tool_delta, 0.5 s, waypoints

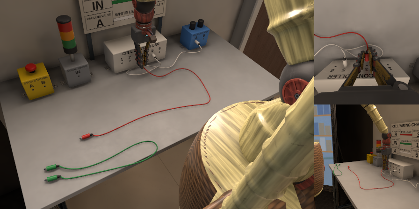R -20 666 878, 0 100 0, -85 0 -52, 13. Base. Camera 729, 5 73 68, 100 -7 0

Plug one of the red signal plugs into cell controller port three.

R493499499500500500487
